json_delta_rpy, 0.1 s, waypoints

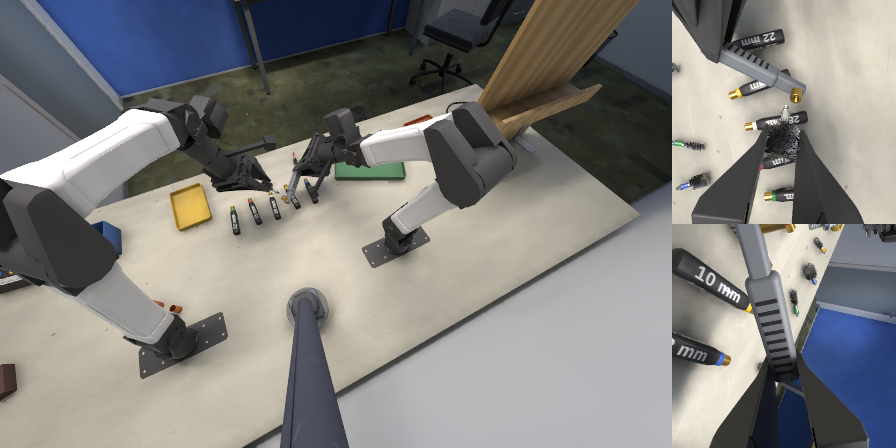R 361 -124 91, 64 54 -55, 24 54 81, 21. L 315 -24 140, -5 -34 -94, -90 43 -11, 27. Camera -102 -28 626, 42 -20 -88, -43 -90 0

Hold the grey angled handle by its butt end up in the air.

{"right": {"position": {"x": -0.1, "y": -0.2, "z": -0.2}, "rotation": {"roll": 0.0, "pitch": 0.1, "yaw": -0.1}, "grip": 0.22}, "left": {"position": {"x": -1.1, "y": -0.5, "z": -2.1}, "rotation": {"roll": 0.1, "pitch": 0.5, "yaw": -0.3}, "grip": 0.30}}
